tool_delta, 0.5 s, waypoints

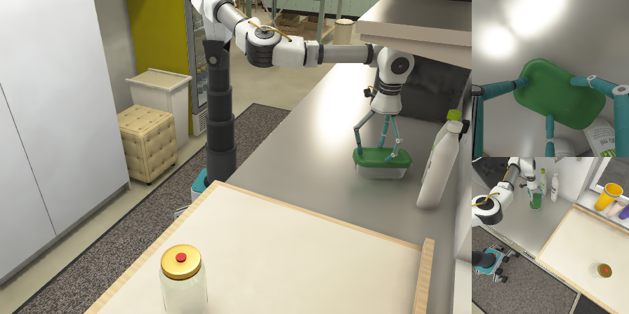R 438 620 988, 2 100 0, 100 -2 -7, 81, tips 0 -47 199, 41 22 199, -41 23 199. Base. Camera 698, 0 54 84, 100 1 0

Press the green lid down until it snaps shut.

R500499489502500500504t500499500i502504502m499503502
